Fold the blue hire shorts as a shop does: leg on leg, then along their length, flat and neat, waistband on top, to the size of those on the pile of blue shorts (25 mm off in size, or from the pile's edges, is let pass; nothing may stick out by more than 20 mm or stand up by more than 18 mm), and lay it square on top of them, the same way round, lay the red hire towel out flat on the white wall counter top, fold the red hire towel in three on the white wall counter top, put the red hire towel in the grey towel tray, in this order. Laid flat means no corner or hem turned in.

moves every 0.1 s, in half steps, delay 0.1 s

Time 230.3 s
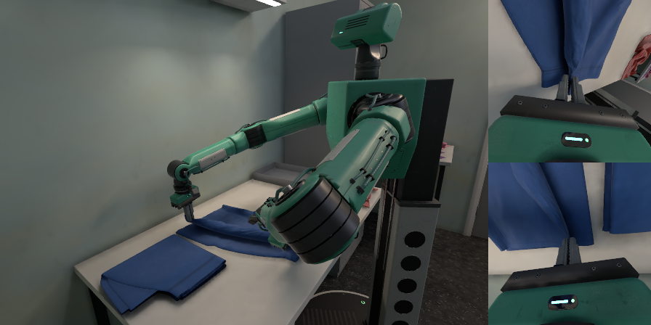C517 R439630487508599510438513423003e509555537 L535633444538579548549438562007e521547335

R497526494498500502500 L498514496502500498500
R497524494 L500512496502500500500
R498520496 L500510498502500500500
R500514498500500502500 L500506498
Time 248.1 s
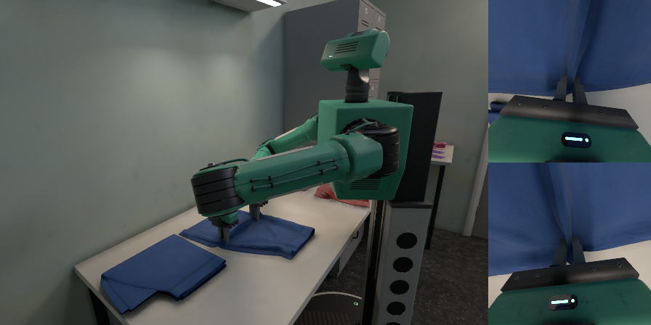C517 R505641503500600499422500562012e530588593 L474643465500600500578500437012e482553379

R500508502502500500494 L502506498500500500494
R500510502502502500494 L502506498498500500494
hold
hold
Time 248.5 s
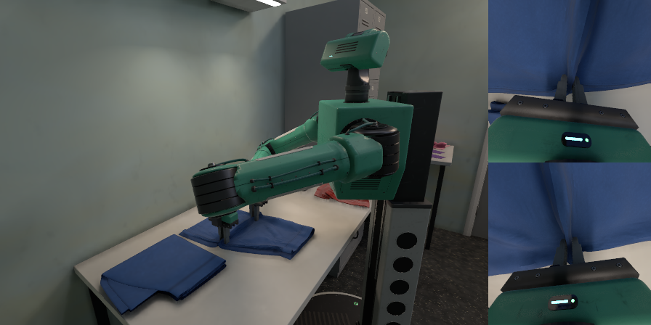C517 R505641503500600499422500562011e530588593 L474643465500600500578500437012e482553379

R502510504502500500500
hold
hold
R500502502 L504500498
R500494502 L504492498
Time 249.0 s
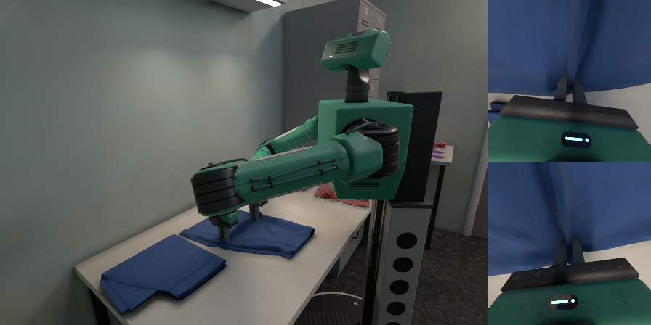C517 R505641503500600499422500562011e530588593 L474643465500600500578500437011e482553379

R502486502 L502482498
R502478502 L502474498
R502472500 L502468500
R502466500 L502466500
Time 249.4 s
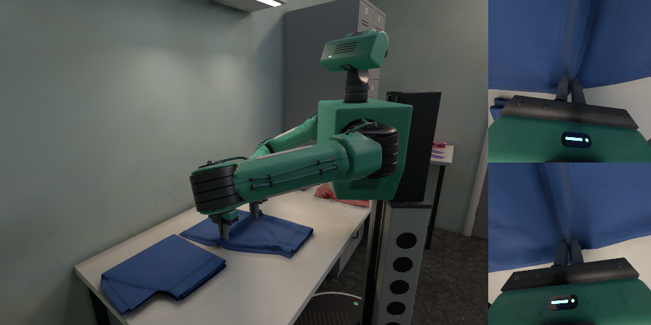C517 R505638503500600500422500563009e529587593 L474639464500600500578500437008e482551378

R502466500 L502464500
R502466500 L502466498
R502466500 L502466498e500480498
R502464498 L502464498e500478498
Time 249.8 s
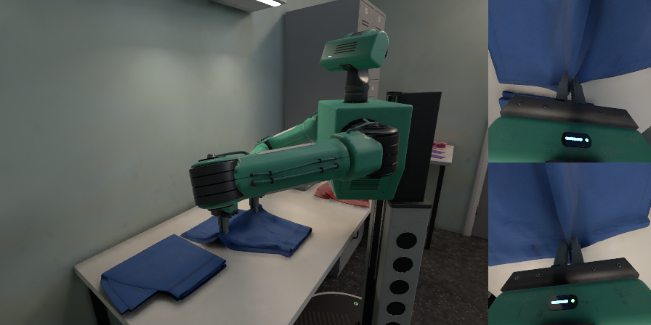C517 R505631503500600500422500563009e527584593 L474632464500600500578500437008e482548377

R504462498 L502462498e500478498
R504462498 L504462498
R504460498 L504460498
R504458498 L504458498
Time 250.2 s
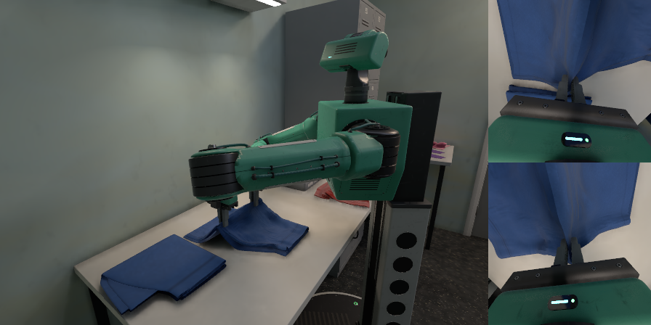C517 R505623503500600500422500562009e525581593 L475624464500600500578500437008e482543376

R504456496e486474499 L504456496
R504456496e482458502 L506456495
R506454495500500500500e480448502 L506454495
R506454495e482456500 L506456495
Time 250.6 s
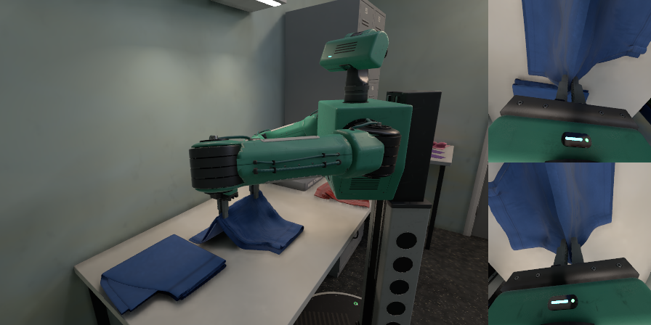C517 R506613502500600500422500563009e521572593 L475614463500600500578500437008e483536374

R506454495e486468497 L504454496
R506456495e486462497 L504454496
R506454495e484448500 L506454495
R505454493e486456501 L507456493
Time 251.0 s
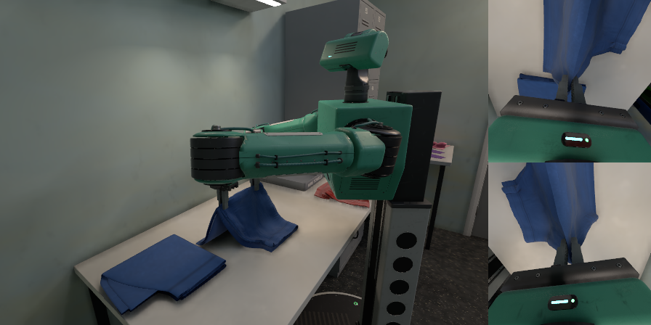C517 R506604501500600500422500563009e518566592 L475605463500600500578500437008e484533372

R505456493e487466493 L507458493
R505456493e490460499 L505456493
R505458493e490446499 L506458495
R507460493e492454501 L505458493
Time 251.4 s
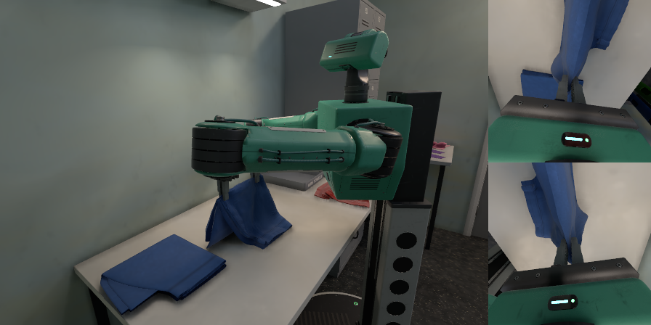C517 R507594500500600500422500563009e515553591 L476595461500600500578500437008e485527370

R508462495 L507462493
R507462493 L505462493
R505464491 L505464491
R505464489 L505464489
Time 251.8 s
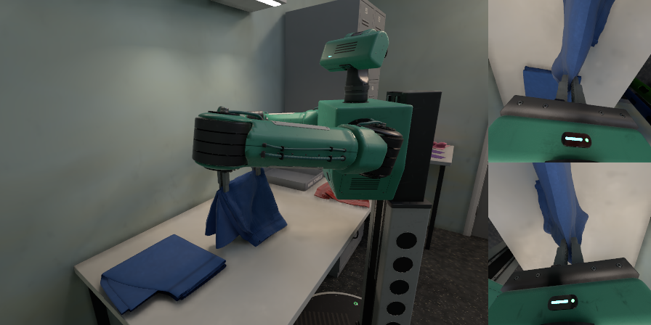C517 R508587499500600500422500563009e514548590 L477588460500600500578500437008e487524369

R507462487e491462493 L507464487
R507462485e493446491 L505464485
R504462481e491454487 L504464481
R504464479e488472483 L504464479
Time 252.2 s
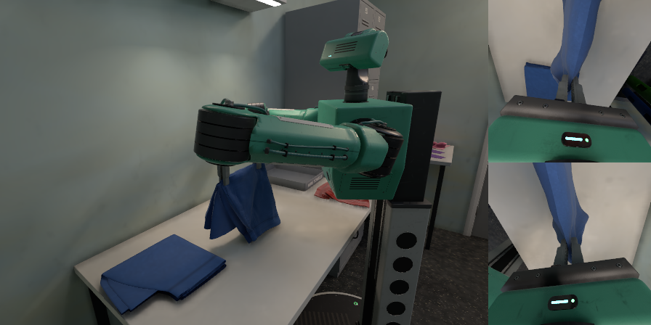C517 R509580496500600501422499563009e512540588 L478581457500600500578500437008e489521366

R504464479e488478481 L504462479
R504466479e488482481 L504466479
R504468479e488484481 L504468479
R504470479498500500500e490484479 L504470479
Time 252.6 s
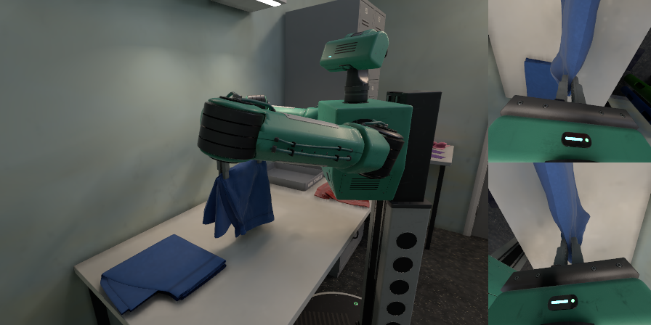C517 R509573492500600501422499563009e509534583 L478574453500600500578500437008e491518362

R504474481e492484483 L504474481
R502478484 L504478483
R503480488 L503480488
R503484490 L501484490
